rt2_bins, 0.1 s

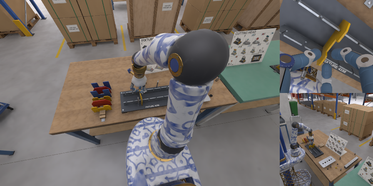R 402 72 145, 1 1 -100, 5 -100 -1, 21, tips 0 -18 146, 16 9 146, -16 10 146. Base. Camera 9 138 712, 54 -10 -83, -18 -98 0

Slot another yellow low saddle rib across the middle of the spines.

0 126 144 134 128 128 151 217 128 128 128 128 128 128 128 128 128 128 128 128
